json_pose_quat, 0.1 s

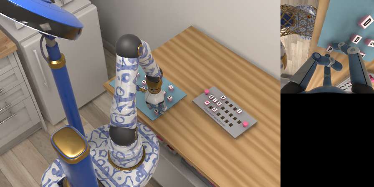R 341 128 46, -1 0 -100, 99 -17 -1, 36, tips 0 29 102, 21 12 147, -21 13 147. Base. Camera -415 -717 1513, 40 50 -76, 75 -66 -5
{"arm": {"position": [0.341, 0.128, 0.046], "rotation": [0.002, -0.764, -0.646, 0.004], "gripper": 0.036, "thumb": [0.000, 0.029, 0.102], "index": [0.021, 0.012, 0.147], "middle": [-0.021, 0.013, 0.147]}, "base": [0.000, 0.000, 0.000]}

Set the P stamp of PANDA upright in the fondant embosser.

{"arm": {"position": [0.340, 0.128, 0.041], "rotation": [0.002, -0.763, -0.646, 0.003], "thumb": [0.000, 0.028, 0.102], "index": [0.021, 0.013, 0.147]}}
